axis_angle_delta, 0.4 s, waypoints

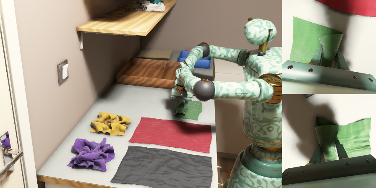R 505 -58 15, 2 0 -100, -100 5 -2, 37. L 510 78 14, 1 0 -100, 100 -5 1, 37. Base. Camera 466 1579 740, 16 -91 -39, -98 -19 3

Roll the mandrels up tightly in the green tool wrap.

right position: 0.0 0.0 0.0; rotation: 0.73 -0.67 0.11 0.1; gripper: 3.7
left position: 0.0 0.0 0.0; rotation: -0.90 0.44 -0.05 0.1; gripper: 3.7
base: 0.0 0.0 0.0
